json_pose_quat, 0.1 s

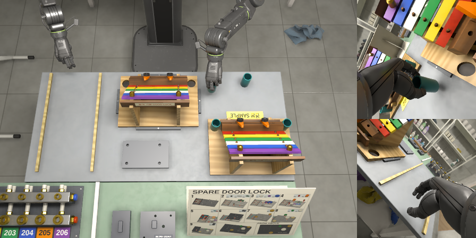R 449 -374 91, 10 0 -100, 98 20 10, 30, tips 13 18 104, 20 61 105, 5 61 106, -8 34 56, -18 33 50. L 558 227 102, 6 22 -97, -97 26 0, 31, tips 13 -17 105, 18 -60 106, 3 -61 105, -8 -34 55, -18 -33 50. Base. Camera 1126 77 1246, -34 1 -94, 1 100 0
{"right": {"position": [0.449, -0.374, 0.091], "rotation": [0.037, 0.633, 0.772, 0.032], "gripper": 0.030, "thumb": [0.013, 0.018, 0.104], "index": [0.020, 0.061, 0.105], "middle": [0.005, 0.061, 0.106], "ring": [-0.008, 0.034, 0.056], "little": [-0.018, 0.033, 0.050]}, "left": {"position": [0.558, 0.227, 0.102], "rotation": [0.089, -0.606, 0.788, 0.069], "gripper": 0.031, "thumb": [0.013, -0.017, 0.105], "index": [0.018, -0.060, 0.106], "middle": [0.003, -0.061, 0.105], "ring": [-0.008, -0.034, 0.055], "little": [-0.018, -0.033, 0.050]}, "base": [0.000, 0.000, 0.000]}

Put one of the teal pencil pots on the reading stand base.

{"right": {"position": [0.449, -0.374, 0.090], "index": [0.020, 0.060, 0.105], "middle": [0.005, 0.061, 0.105], "ring": [-0.009, 0.033, 0.055], "little": [-0.018, 0.033, 0.049]}, "left": {"position": [0.560, 0.207, 0.145], "rotation": [0.094, -0.604, 0.789, 0.067], "gripper": 0.016, "thumb": [0.014, -0.027, 0.103], "index": [0.017, -0.050, 0.104], "middle": [0.003, -0.060, 0.105]}}
